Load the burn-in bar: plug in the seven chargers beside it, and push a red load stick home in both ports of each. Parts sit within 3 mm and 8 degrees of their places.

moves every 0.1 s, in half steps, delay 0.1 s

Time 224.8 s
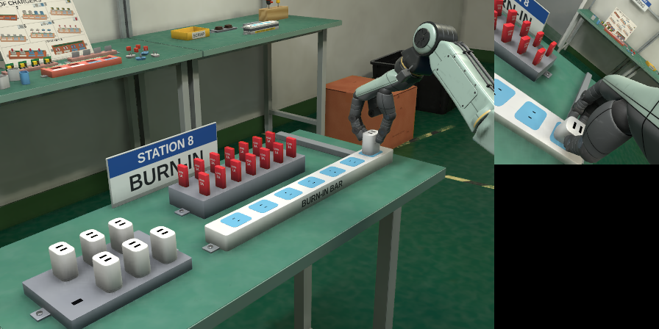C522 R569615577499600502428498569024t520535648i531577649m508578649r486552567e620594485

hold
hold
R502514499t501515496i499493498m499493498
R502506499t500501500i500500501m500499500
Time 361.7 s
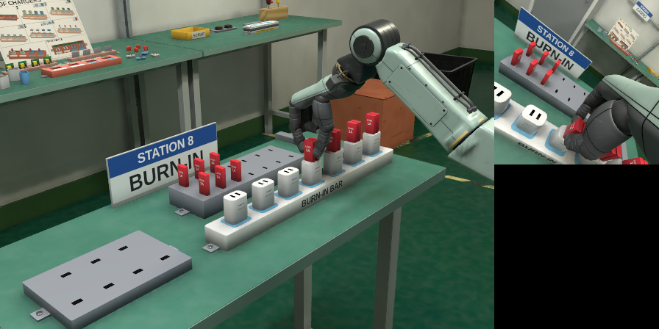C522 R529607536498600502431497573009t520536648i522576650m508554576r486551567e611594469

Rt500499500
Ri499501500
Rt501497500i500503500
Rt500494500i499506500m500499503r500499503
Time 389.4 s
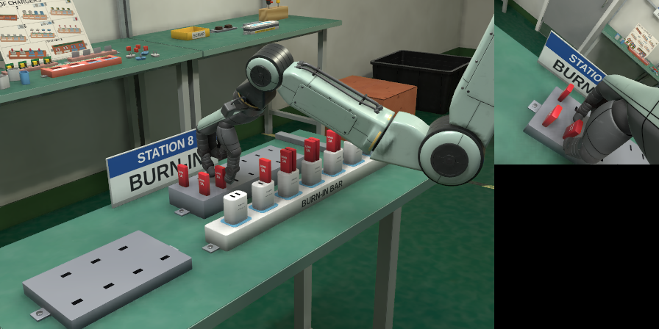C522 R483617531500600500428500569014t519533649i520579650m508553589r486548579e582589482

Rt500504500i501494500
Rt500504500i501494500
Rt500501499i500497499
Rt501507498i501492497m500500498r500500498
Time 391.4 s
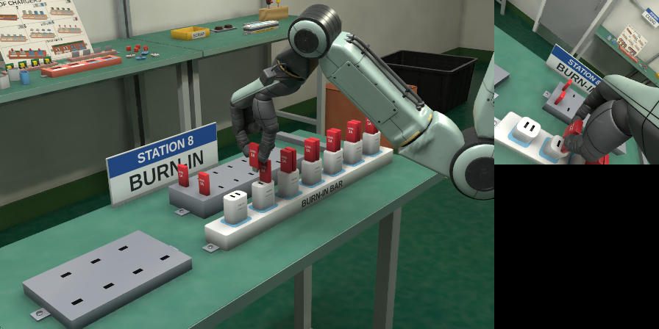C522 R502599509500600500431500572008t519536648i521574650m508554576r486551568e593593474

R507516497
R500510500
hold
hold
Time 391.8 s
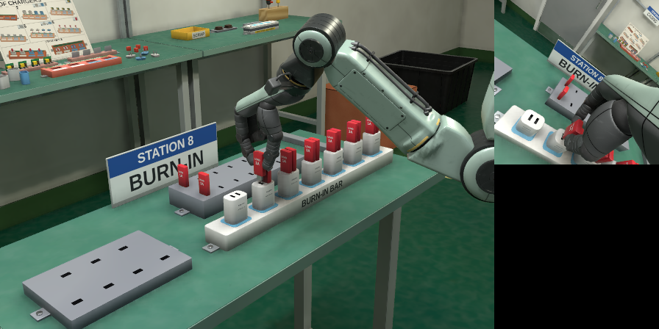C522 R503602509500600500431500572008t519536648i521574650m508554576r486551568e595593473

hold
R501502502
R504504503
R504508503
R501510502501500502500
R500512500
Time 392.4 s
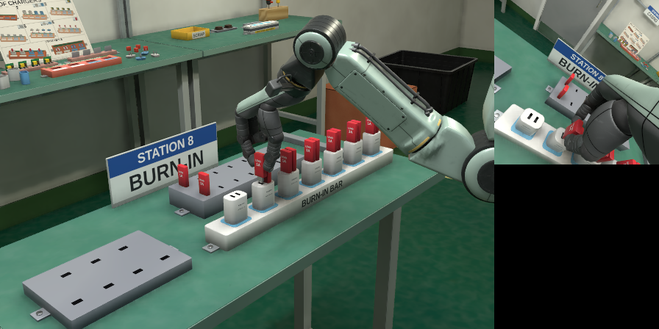C522 R503603509500600500431500572008t519536648i521574650m508554576r486551568e597593473

R500510500
R500510500
hold
hold
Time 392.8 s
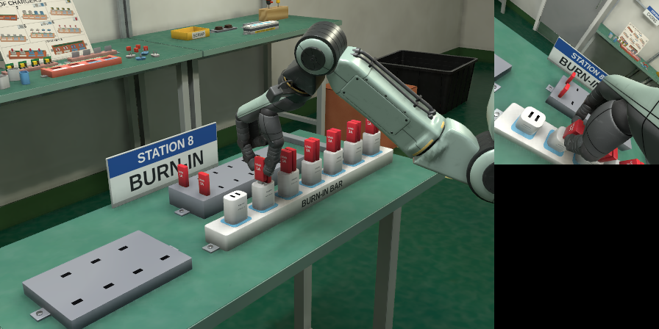C522 R503605509500600500431500572008t519536648i521574650m508554576r486551568e598593472

R500504500
R500510500
R500514500
R500518500
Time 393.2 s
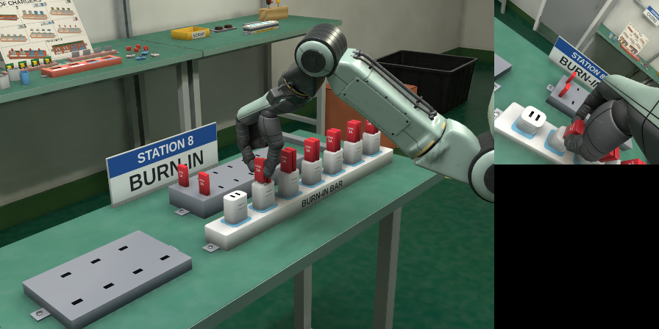C522 R503606509499600500431499572008t519536648i521574650m508554576r486551568e599593472

R500522500
hold
hold
hold
R500510500t501508498i501493498
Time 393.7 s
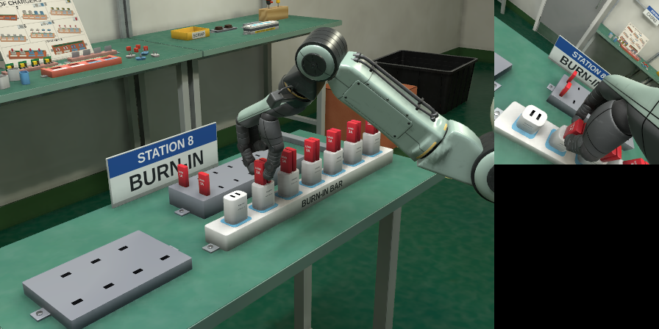C522 R503607509499600500431499572008t519536648i521574650m508554576r486551568e599593472

R500506500t500501500i500500501
R500506500t500499500i500501500
hold
Rt500499500i500500499
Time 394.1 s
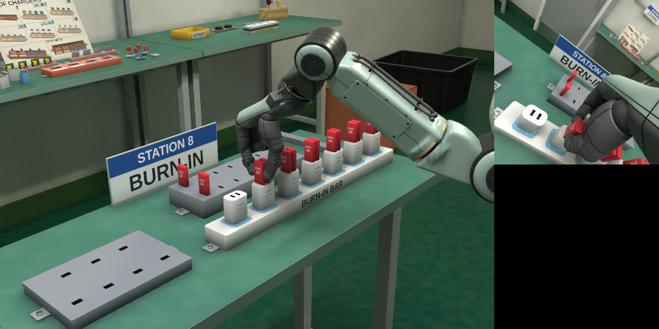C522 R503607509500600500431500572011t519535648i521575650m508554576r486551568e599594472

Rt500499500i500501500
Rt500496500i499504500
R500498500
R500488500t500498500i499504500m500500502r500499502
R500474500m500501505r500499506
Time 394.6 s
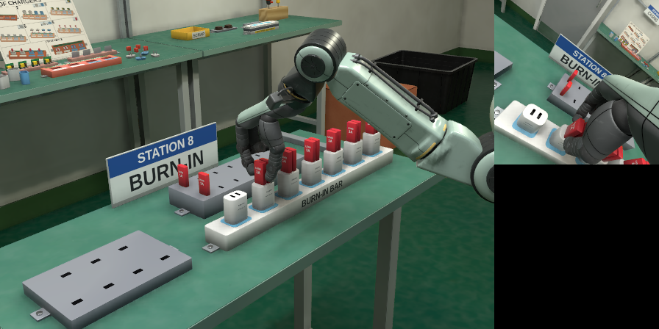C522 R503607509500600500431500572016t519531648i520579650m508554576r486551568e599593472

R500456500m500499508r500499506
R495442504i500501500m500496507r500499507
R478452515t500499500m500499507r500499506
R455474527m500500505
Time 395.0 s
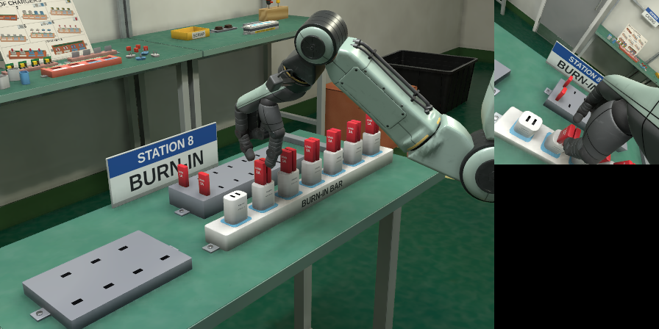C522 R502597510499600500431499572016t519531648i520582650m508551585r486549576e591592475

R428496545499498498500m500500503r500500503
R407510557m500500502
R403516561500496500500
R404518560501496502500
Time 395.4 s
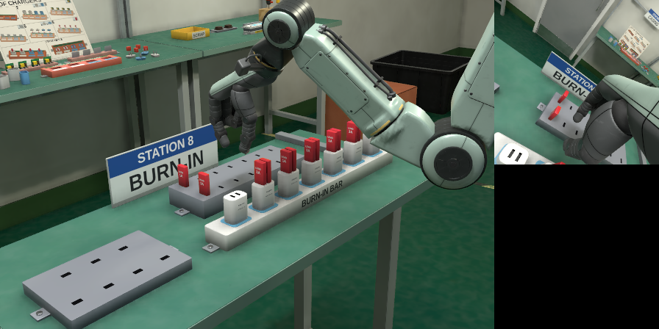C522 R485597520501600500430501571017t519530648i520582650m508552589r486549580e575587481

R413520554
R423526547502498504500
R442536536
R461546525501498502500
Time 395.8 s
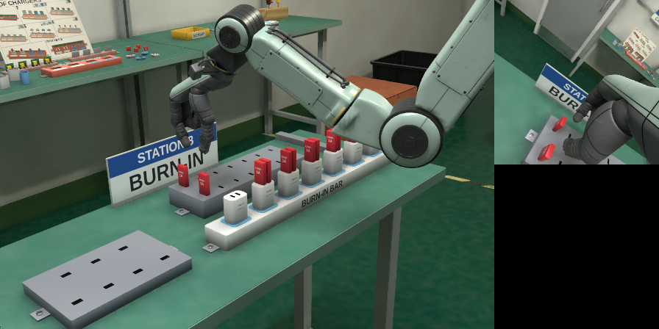C522 R466603532501600500428501570018t519530648i520582650m508552589r486549580e564581487

R481550511
R496552502
R502546499
R502536499
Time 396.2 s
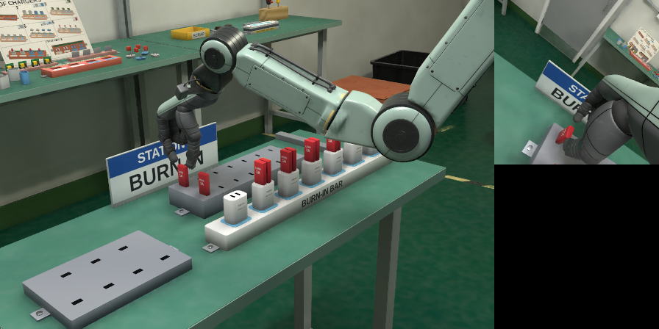C522 R463613534501600499428501569018t519530648i520582650m508552589r486549580e565581487

R500524500
R502516499
hold
hold
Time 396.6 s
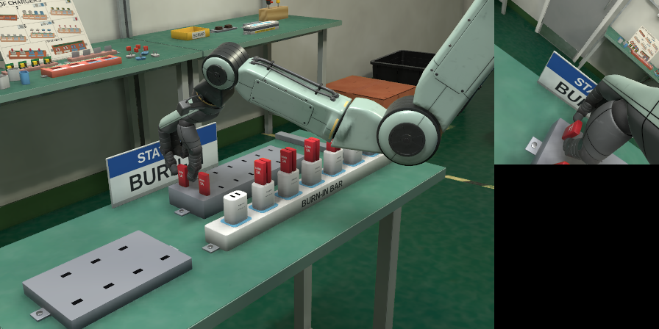C522 R464617534501600500428501569018t519530648i520582650m508552589r486549580e566582487

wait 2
Ri500499500
Rt500504500i500496500
R500500500
Ri500495500
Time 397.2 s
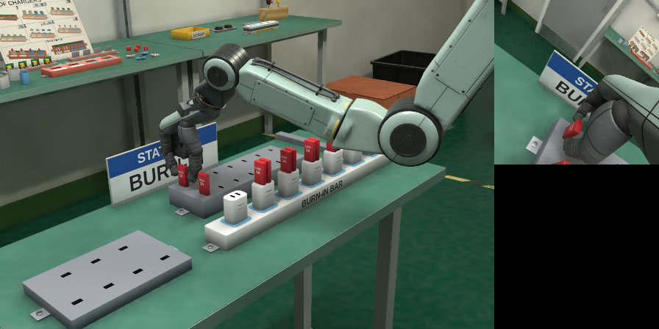C522 R464617534500600500428500569013t519533648i520579650m508552589r486549580e566582486

Rt500503500i500495500
Ri500495500
Rt500503500i500495500
Rt501502500i501497499
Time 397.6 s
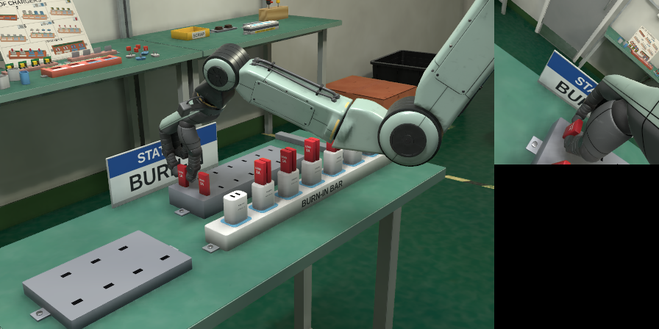C522 R464617534500600500428500569010t519535648i521575650m508552589r486549580e566582486

Rt501508498i501491497m500500497r500500497
Rt502515496i503486495m500500496r500500496
R500498500t501516495i502486495
R500486500t501516495i502485495m500500496r500500497
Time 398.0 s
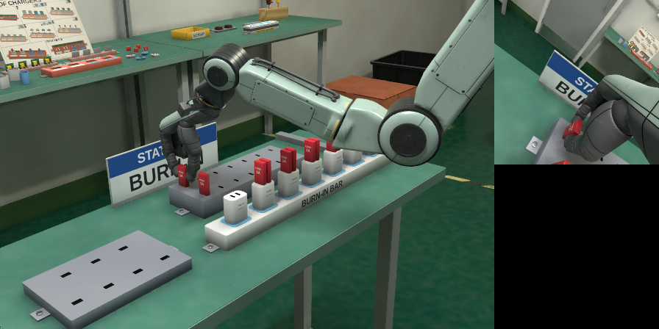C522 R464617534500600500428500569008t519536648i522573650m508552586r486549577e566582486

R500466500t502516496m500500496r500500497
R500440500t502515496m500500496r500500497
R503422496m500500496r500501497
R514428482m500500496r500501497
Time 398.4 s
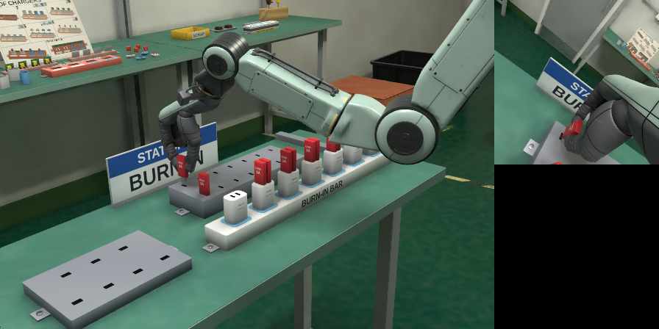C522 R464605534500600500428500569008t519536648i521573650m508552581r486549573e563580487

R525444468500502500500
R543468447m500501497r500501497
R556486427499502498500
R566498419499504498500
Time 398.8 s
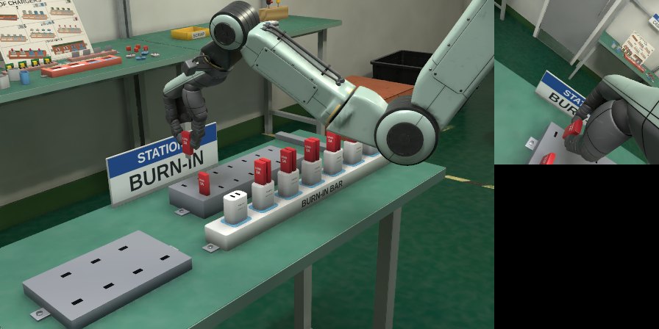C522 R471597525499600500429499570008t519536648i521573650m509553577r486550569e568584483

R566500419499504498500m500501499r500501498
R560502426
R553504433499502498500
R544506442
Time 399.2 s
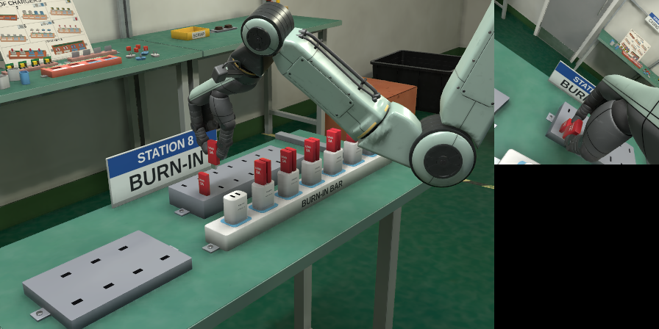C522 R484596508499600501431499572009t519536648i521573650m509554576r486551567e580589475

R537510452
R528518465
R517524479
R507520490
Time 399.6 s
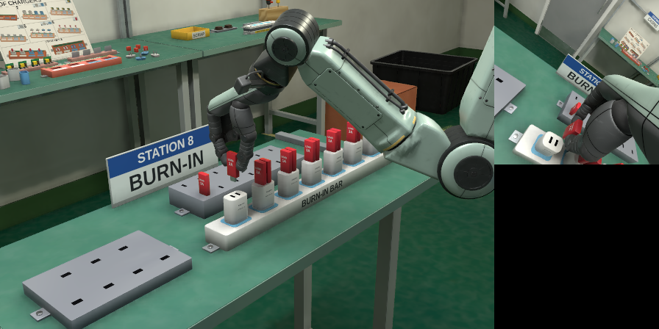C522 R492600498499600500431499572009t519536648i521573650m509554576r486552567e587591472

R503514496
R500506500
hold
hold
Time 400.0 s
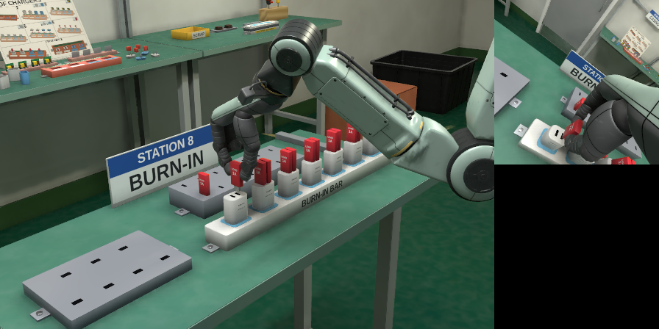C522 R492602498500600500431500572009t519536648i521573650m509554576r486552567e588592472

hold
R501502502500502500500
R501506502
R502510499t503516496
R502512499
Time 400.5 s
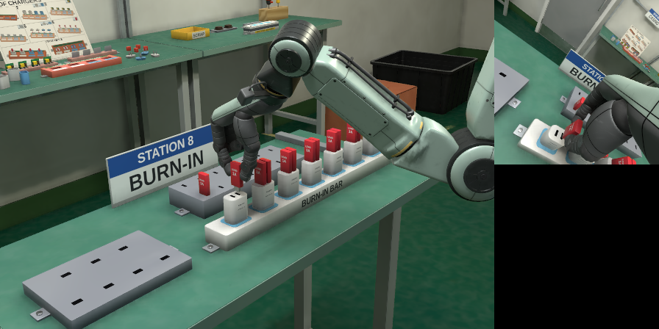C522 R492603498500600500432500573009t519536648i521573650m509554576r486552567e589592472

R500512500
R500510500
R500508500
hold
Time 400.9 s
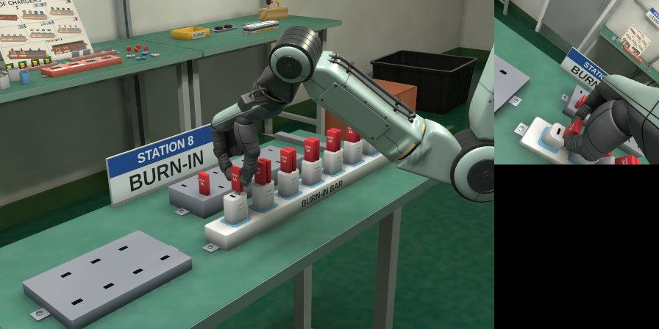C522 R492605498500600500432500573008t520536648i521574650m509554576r486552567e590592471

hold
R500504500
R500508500
R500514500
R500518500
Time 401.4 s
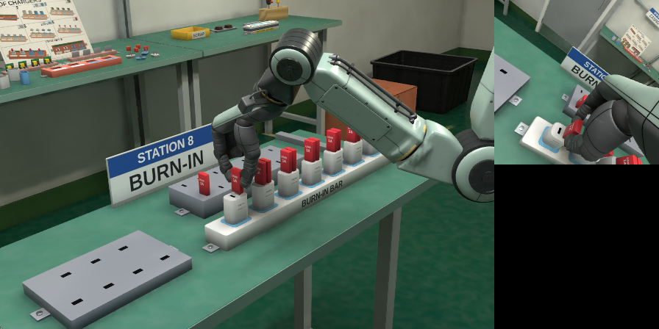C522 R492606498500600500431500573008t520536648i521574650m509554576r486552567e590592471

R500518500
R500516500
R500516500499500498500
hold
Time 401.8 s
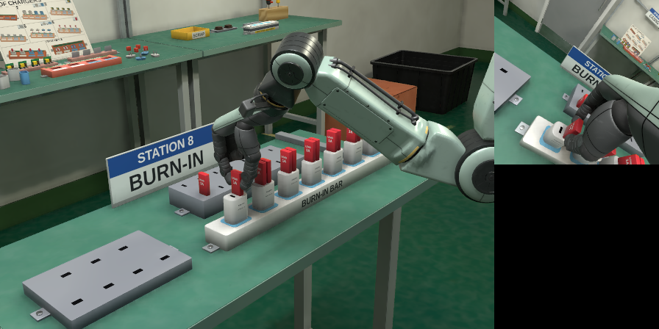C522 R492607498499600500432499573008t519537648i521574650m509554576r486552567e591592471

hold
R500510500t501508498i501493498
R500506500t500501500i500499500
R500506500t500499500i500501500
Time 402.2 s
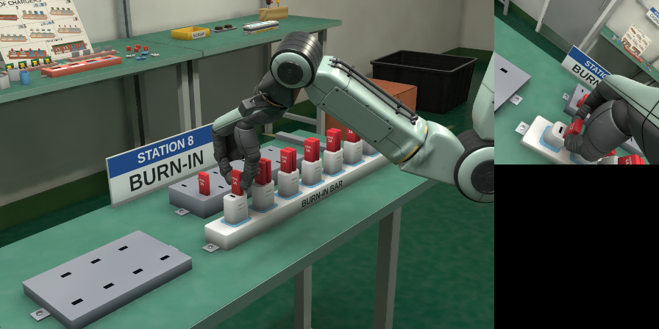C522 R492607498500600500431500573010t519535648i521575650m509554576r486552567e591592471

hold
Rt500499500
Rt500499500i500501500
Rt500496500i499504500
R500498500
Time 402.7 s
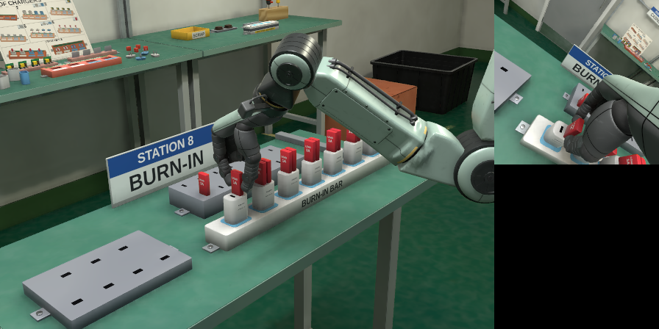C522 R492607498500600500432500573012t519534648i521577650m509554576r486552567e591592471

R500488500t500498500i499504500m500499502r500499502
R500474500m500499507r500498506
R498456501r500497508
R496442506t500499500i500501500r500498508
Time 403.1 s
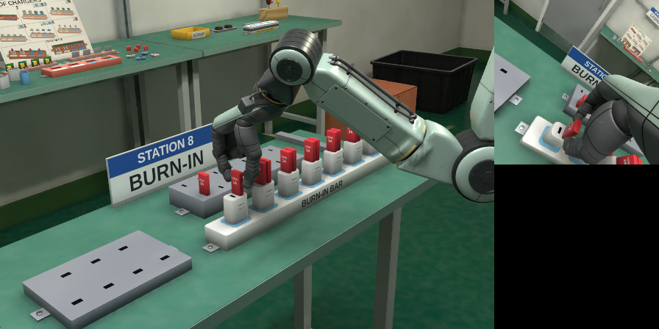C522 R492602498500600500432500573017t519531648i520581650m509553581r486549573e588592472

R486452522m500498505r500499506
R470472540500498500500m499498505r500500504
R453496564500496500500
R441512583500494500500m500500503
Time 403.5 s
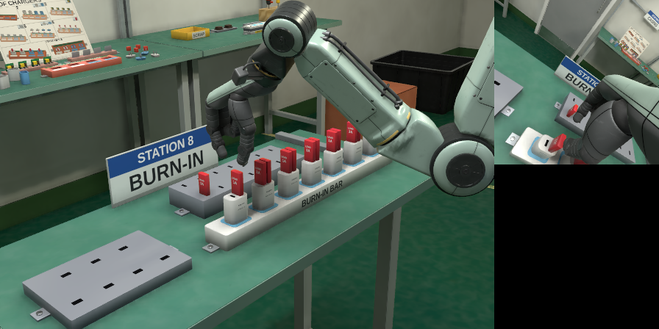C522 R488595505500600500431500572017t519530648i520582650m508551586r486548579e578589475

R443524582500494500500m500501502
R451532569
R468544546501498502500m500501501
R483552521m500501501
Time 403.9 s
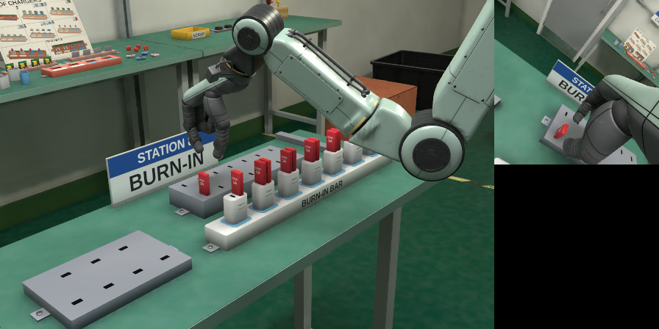C522 R476601521501600499428501570017t519530648i520582650m508552589r486548579e572586482

R496556506
R500556500
R500546500
R500536500
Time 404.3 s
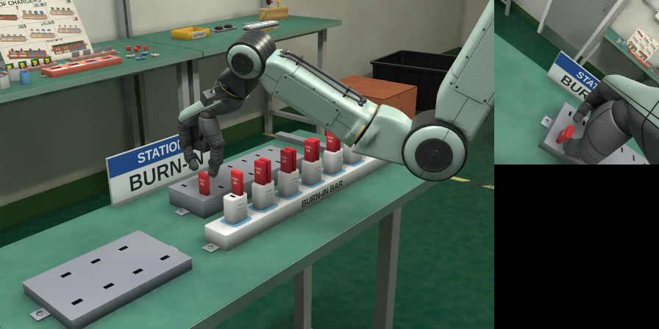C522 R475613523500600499428501569018t519530648i520582650m508552589r486548579e576587481

R502524499
R502514499
hold
R500502500
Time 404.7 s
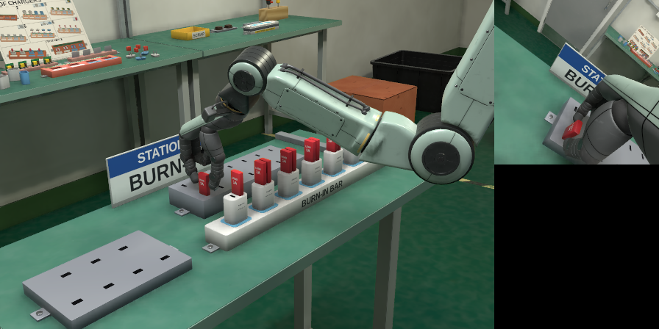C522 R475617523500600499428500569018t519530648i520582650m508552589r486548579e577588480

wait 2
Rt501501500i500499500
Rt500504500i500495500
hold
Rt500503500i500495500
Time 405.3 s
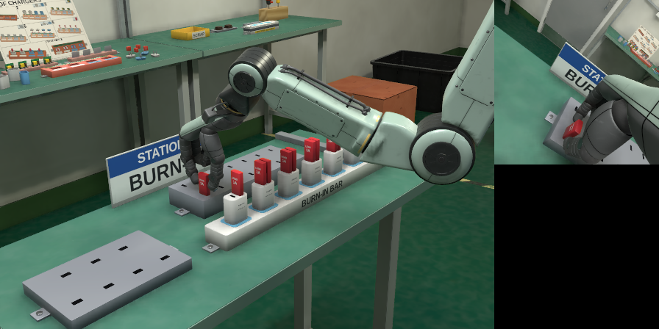C522 R475617523500600500428500569013t519533648i520579650m508552589r486548579e577588480

Rt500503500i500495500
Rt500503500i500495500
Rt500500501i500497500
Rt501504499i501494498m500500499
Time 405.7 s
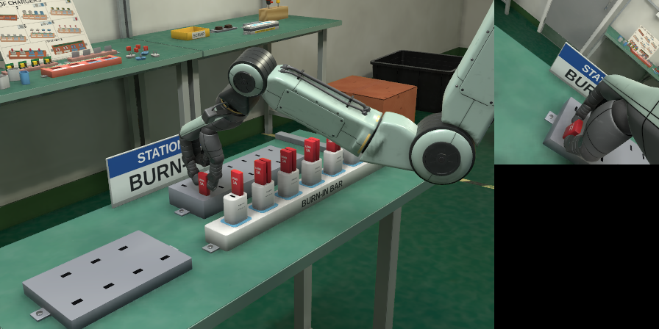C522 R475617523500600500428500569010t519534649i521575651m508552589r486548579e577588480

Rt501511497i502489496m500500496r500500497
Rt502517495i503485495r500500496
R500498500m500500496
R500484500i502485495m500500496r500500497
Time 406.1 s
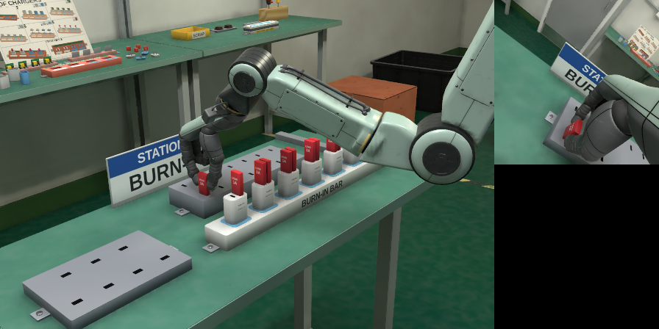C522 R475617523500600500428500569008t519536648i522573650m508553585r486548575e577588480

R499466498m500500496r500500497
R499440498m500500496r500501497
R501420493m500500496r500501497
R502426477
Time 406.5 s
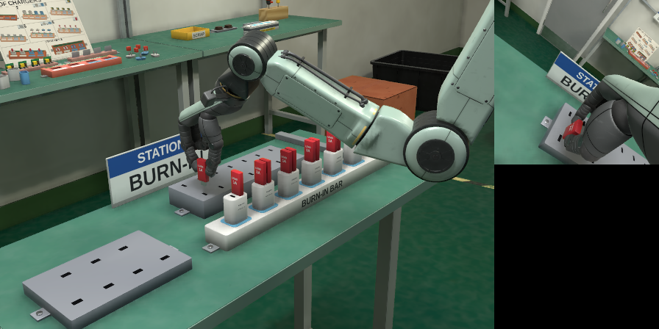C522 R475603521499600500428500569008t519536648i521573650m508553579r486549571e573586481

R502444457502502499500m500500497r500501497
R506468433501504497500
R510488413499504498500m500501498r500501497
R525498417500504500500
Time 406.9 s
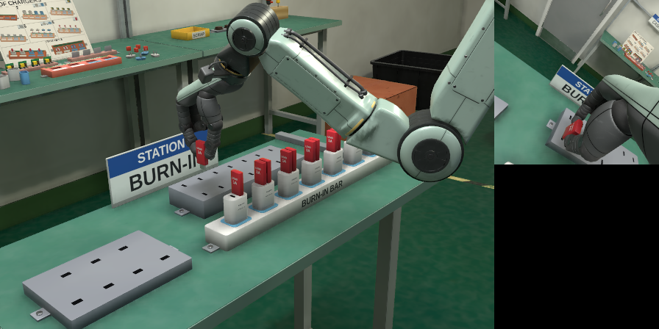C522 R476597508500600500430500571008t519536648i521573650m508553577r486550569e572586476

R542500434500504500500
R550504455
R550508470
R538516482
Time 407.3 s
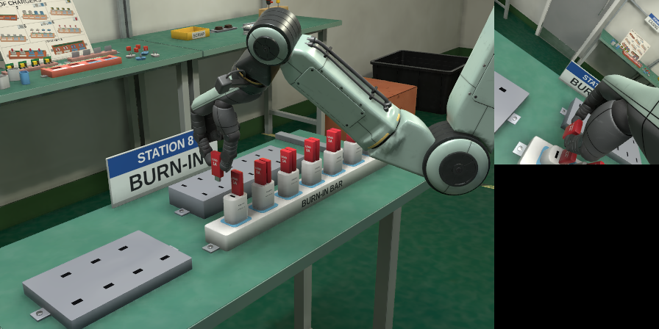C522 R486598497499600501431499572008t519536648i521573650m508554576r486551567e581590472

R524522489
R511520495499502498500
R504514498
hold
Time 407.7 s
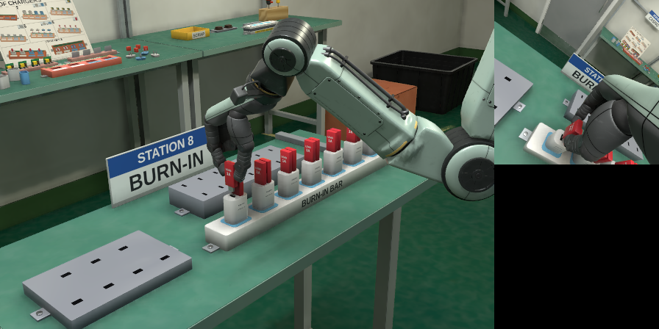C522 R490602495500600500432500573008t519536648i521573650m508554576r486551567e586591471

hold
hold
R501502502
R502504504500498500500
R502508504
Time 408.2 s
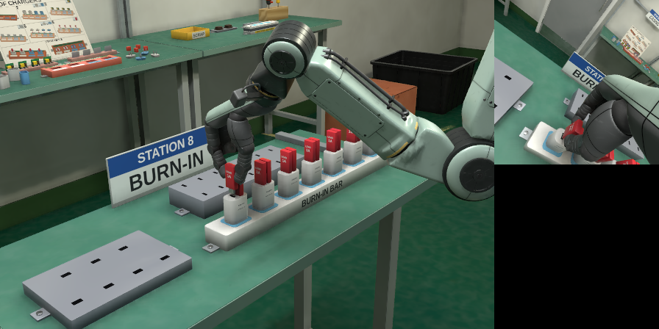C522 R490602496500600500431500572008t519536648i521573650m508554576r486551567e586591471

R501510502
R500510500
R500510500
R500510500
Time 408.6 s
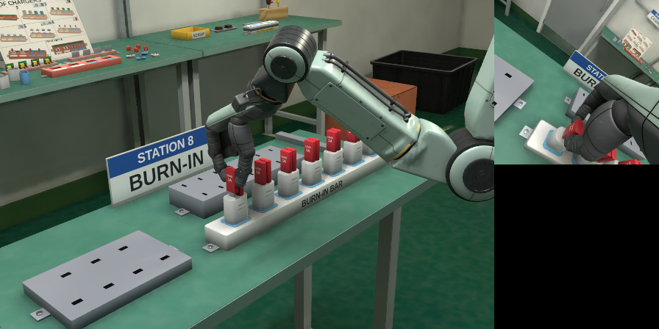C522 R490604496500600500431500572008t519536648i521573650m508554576r486551567e588591471

hold
R500504500
hold
hold
R500508500
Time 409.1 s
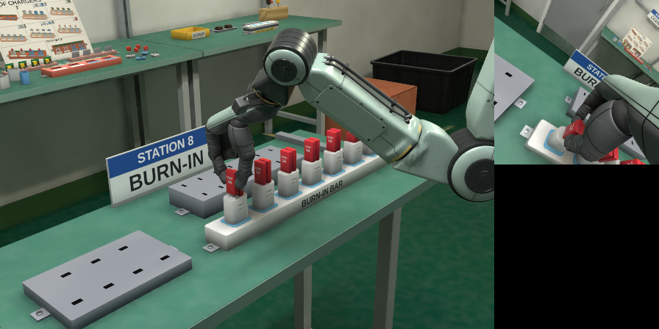C522 R490605496500600500431500572008t519536648i521573650m508554576r486551567e588592471

R500516500
R500520500
R500520500
hold
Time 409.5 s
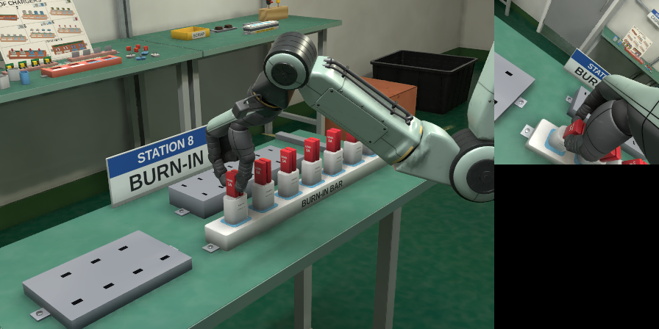C522 R490607496500600500431500572008t519536648i521573650m508554576r486551567e589592471

hold
R500510500t501508498i501493498r500501500
R500506500t500500501i500499500r500501500
R500504500t500499500i500501500r500499500
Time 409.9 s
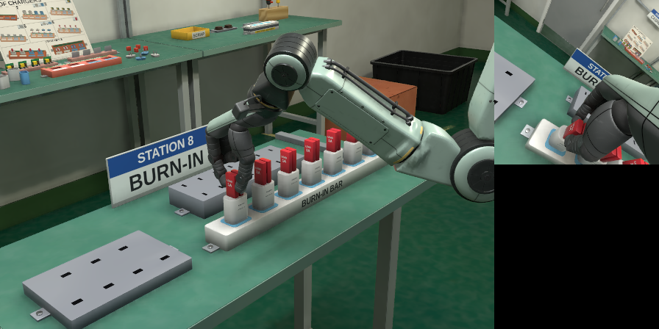C522 R490607496500600500431500572009t519535648i521574650m508554576r486551567e589592471

Rr500499500
Rt500500499i500501500
Rt500499500i500501500
Rt500495500i499505500m500500501r500500501
Rt501494500i499508500m500499506r500499506
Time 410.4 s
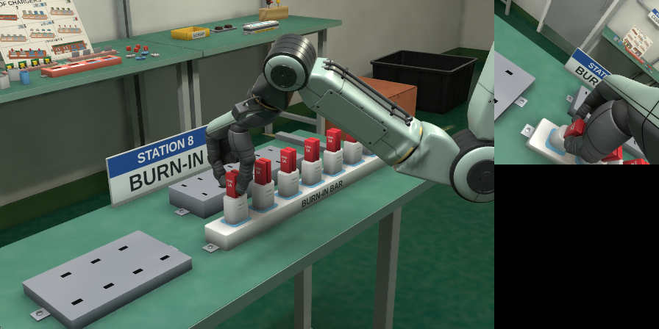C522 R490607496500600500431500572012t519533648i521576650m508554576r486550567e589592471

R500492500t501496500m500499505r500499506
R502478499m500499509r500499507
R502454499r500499506
R504434500m500500506r500499505
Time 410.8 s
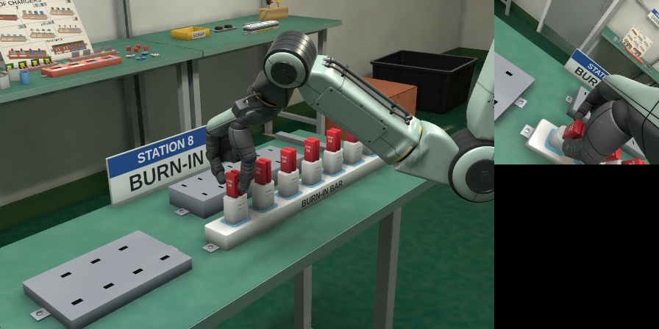C522 R490602496500600500431500572020t519528648i520584650m508552586r486549576e587591471

R514428498
R530436493
R541448489r500500501
R547460487m499500501
